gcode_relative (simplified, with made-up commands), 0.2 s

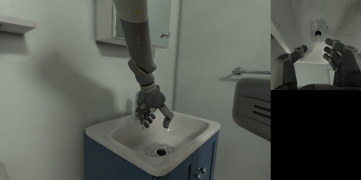R 551 203 895, 34 -32 -88, 68 73 0, 56, tips 0 -41 176, 30 38 178, 0 39 178, -30 39 178. Camera -112 365 1132, 99 -9 -15, -9 -100 4

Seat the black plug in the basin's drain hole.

M2
